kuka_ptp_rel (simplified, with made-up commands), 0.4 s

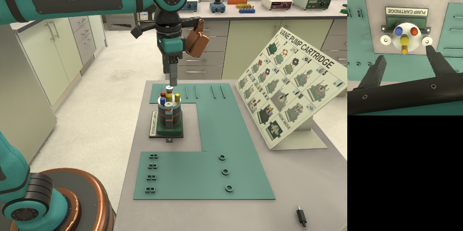R joints -17 -4 95 0 89 2, 591 158 198, 0 0 -100, -26 97 0, 74. Camera 609 -406 496, -1 78 -63, 100 0 -1

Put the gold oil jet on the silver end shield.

PTP_REL {A1 -0.37, A2 -1.08, A3 -0.73, A4 -0.05, A5 1.70, A6 0.50}
GRIP(79.7)
